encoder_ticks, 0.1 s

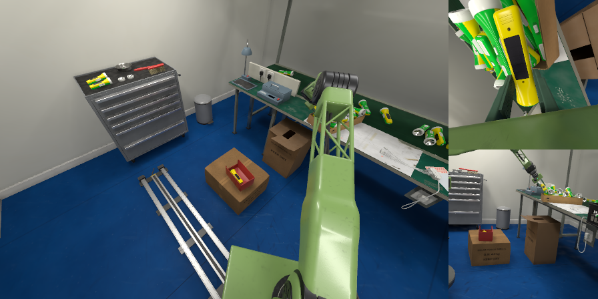R joints 5 67 56 -54 33 2, 1234 -219 886, 47 -49 -73, -36 65 -67, 35. Torso joints 675. Base. Camera 19 212 1597, 67 15 -73, 22 -98 0
2109,2814,2688,1429,2428,2074,35,675,0,0,2048

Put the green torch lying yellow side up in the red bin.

2098,2778,2746,1446,2423,2073,24,675,0,0,2048
